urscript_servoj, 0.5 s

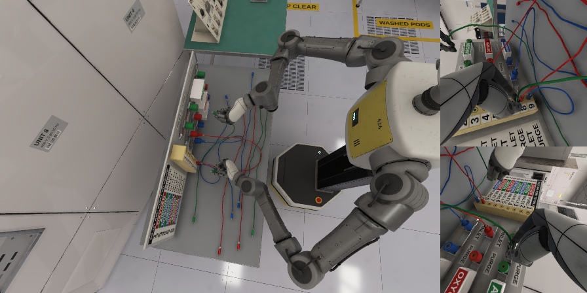R joints 55 41 -67 118 5 -62 1, 682 -36 1056, 84 -22 -50, 25 97 -1, 1, tips 16 38 134, 17 61 136, 7 49 68, -11 47 60. L joints 34 56 -64 110 -1 -31 3, 664 198 893, 77 18 -61, -23 97 0, 0, tips 17 -39 135, 17 -62 136, 7 -49 67, -11 -47 60. Torso joints 768. Base. Camera 546 369 1877, 12 -29 -95, -98 -16 -7
servoj([0.9514, 0.7125, -1.1614, 2.0657, 0.0830, -1.0759, 0.0088]) # right
rq_move(253) # right
set_thumb([0.016, 0.038, 0.134]) # right
set_index([0.017, 0.061, 0.136]) # right
set_middle([0.007, 0.049, 0.068]) # right
set_ring([-0.011, 0.047, 0.060]) # right
servoj([0.5923, 0.9785, -1.1228, 1.9217, -0.0261, -0.5430, 0.0535]) # left
rq_move(255) # left
set_thumb([0.017, -0.039, 0.135]) # left
set_index([0.017, -0.062, 0.136]) # left
set_middle([0.007, -0.049, 0.067]) # left
set_ring([-0.011, -0.047, 0.060]) # left
set_torso([0.768])
set_base([0.000, 0.000, 0.0000])

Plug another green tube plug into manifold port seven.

servoj([1.0425, 0.6374, -1.2020, 1.8170, 0.2311, -0.7132, -0.1454]) # right
rq_move(255) # right
set_thumb([0.019, 0.061, 0.125]) # right
set_index([0.022, 0.038, 0.126]) # right
servoj([0.8224, 0.9059, -1.3020, 1.6346, 0.1828, -0.2124, -0.0892]) # left
set_thumb([0.020, -0.063, 0.125]) # left
set_index([0.022, -0.037, 0.125]) # left
set_middle([0.007, -0.049, 0.068]) # left
set_base([0.000, 0.000, -0.0001])
